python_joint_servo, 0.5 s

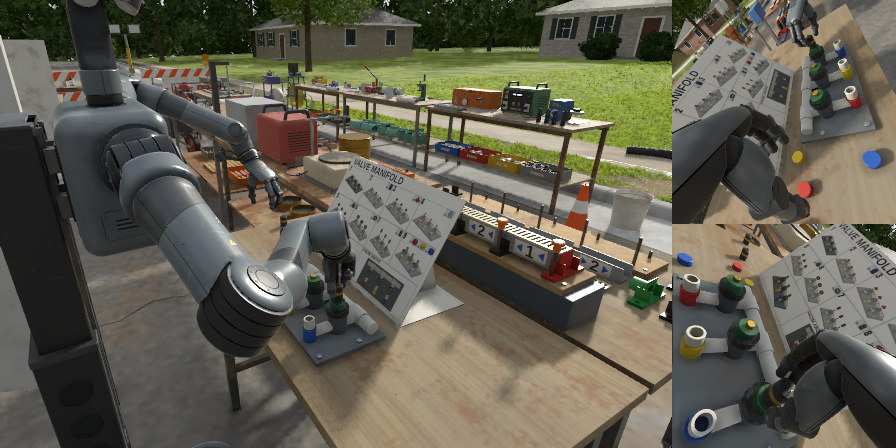R joints 7 70 -38 133 43 -48 17, 443 -173 135, 0 -1 -100, 73 68 -1, 38, tips 17 20 124, 26 74 125, 6 74 125, -13 40 66. L joints 53 102 -71 123 121 -37 -48, 462 297 205, 0 0 -100, -45 89 0, 69, tips 17 -4 124, 27 -89 125, 6 -90 125, -13 -40 66. Torso joints 768. Base. Camera -14 -903 665, 49 78 -39, 85 -53 0
right.servo_j([0.121, 1.218, -0.670, 2.329, 0.759, -0.832, 0.301])
right.gripper.move(0.038)
right.move_thumb(0.017, 0.020, 0.124)
right.move_index(0.026, 0.074, 0.125)
right.move_middle(0.006, 0.074, 0.125)
right.move_ring(-0.013, 0.040, 0.066)
left.servo_j([0.930, 1.785, -1.239, 2.150, 2.117, -0.644, -0.837])
left.gripper.move(0.069)
left.move_thumb(0.017, -0.004, 0.124)
left.move_index(0.027, -0.089, 0.125)
left.move_middle(0.006, -0.090, 0.125)
left.move_ring(-0.013, -0.040, 0.066)
torso.move(0.768)
base.move(0.000, 0.000, 0.000)

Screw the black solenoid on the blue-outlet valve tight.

right.servo_j([0.502, 1.193, -0.753, 2.035, 1.732, -1.112, -1.030])
right.move_thumb(0.017, 0.019, 0.124)
right.move_middle(0.006, 0.075, 0.125)
left.servo_j([0.929, 1.780, -1.241, 2.147, 2.115, -0.642, -0.838])
left.move_middle(0.006, -0.089, 0.125)
left.move_ring(-0.013, -0.041, 0.066)
torso.move(0.769)
